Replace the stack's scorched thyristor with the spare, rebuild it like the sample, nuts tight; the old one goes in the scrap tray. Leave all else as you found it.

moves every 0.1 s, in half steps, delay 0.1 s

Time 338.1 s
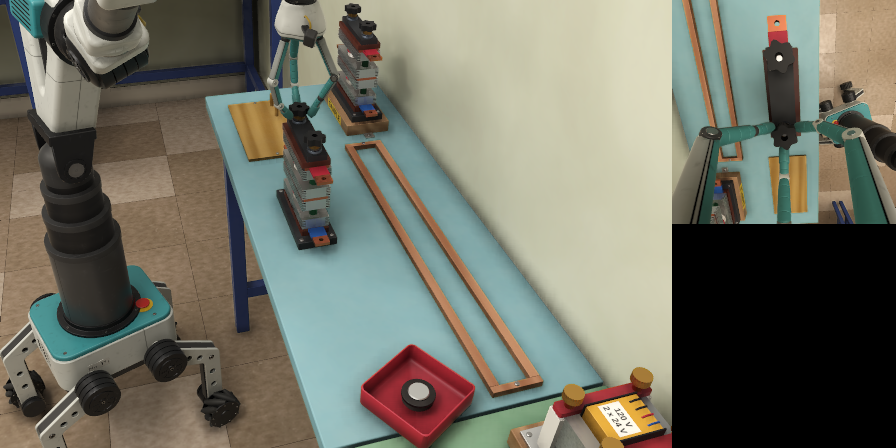C539 R488657529500600500412500548030t500479699i519511699m482511699e441564455

R496496501498656500500e504504498
R496496501498642500500t500509498i488493496m510493497e511516491
R496496501500598500500t500502499i497498499m502498499
R496496501500540500500t500499500i501500500m499500500
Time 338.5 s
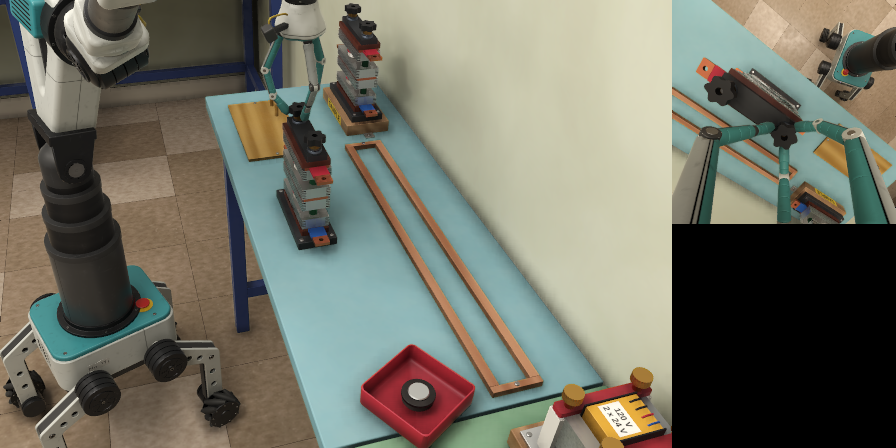C539 R488657529500600500472500596032t500478699i520511699m481511699e441565455

R496496501500464500500t500499500i501501500m499501500
R496498501500404500500t500498500i501501500m499501500e542570464
R498498500500366500500t500498500i502502500m499501500
R498498500500352500500t500495500i504503500m496503500
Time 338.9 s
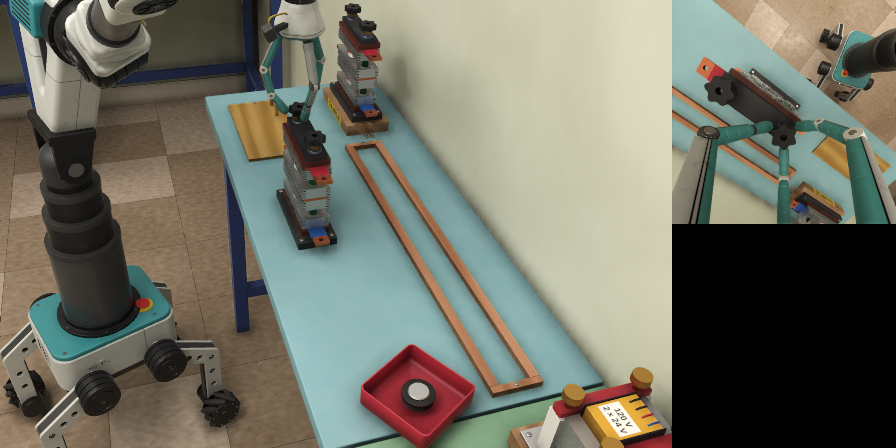C539 R487657529500600500440500580037t500475699i521513700m479512699e446573450

R498498500500348500500i504502500
R496498502500346500500
R496498502500346500500
R496498502500344498500
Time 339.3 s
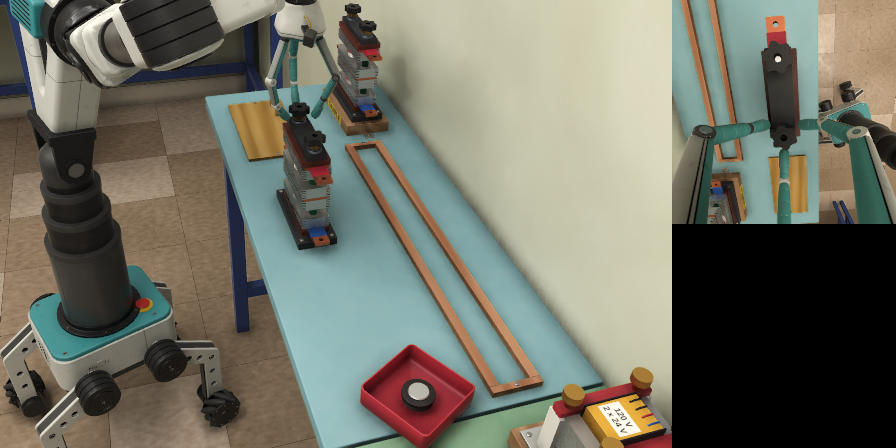C539 R487657529500600500400499507045t500471699i525515700m475515699e454587446

R498498502500346498500
R498498500500346500500
R498496500500346500500e528560496
R498496502500346500500e520544497
